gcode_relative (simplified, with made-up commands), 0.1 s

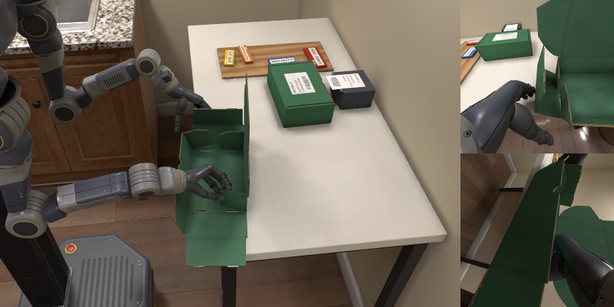R 526 -163 41, 71 -30 -64, 42 91 4, 0, tips 10 40 124, 22 52 126, 4 53 124, -13 54 122, -28 50 109. L 471 122 46, 3 -51 -86, -97 -24 11, 96, tips 15 8 124, 20 -103 125, 4 -102 125, -12 -102 121, -27 -100 105. Base. Camera 456 -930 973, 9 70 -71, 99 -12 0

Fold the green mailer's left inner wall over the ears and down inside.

T2 G91 G1 X-1.5 Y-7.5 Z3.9 A0.2 B-1.3 C3.5 S95.1
